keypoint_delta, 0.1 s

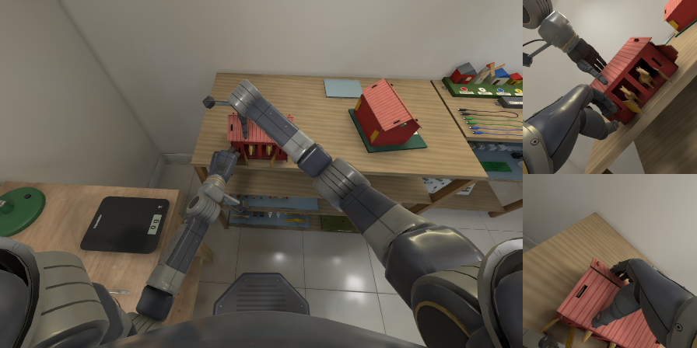R -52 533 549, 0 100 5, 2 -5 100, 96, tips 16 -9 124, 21 103 125, 3 104 125, -13 99 121, -28 96 106. L -102 604 434, 2 72 69, -31 67 -68, 12, tips 15 -33 124, 24 -61 125, 6 -59 125, -10 -40 66, -22 -39 60. Base. Head 0 58. Camera 1510, 0 85 53, 100 0 0

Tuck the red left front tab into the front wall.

R501511498502499512500503484t497507502i500492502m500496501r500499500l500501500 L500500501499504497502498503t500500500i500500500m501496502r500500500l501500500 B500500500 E500500
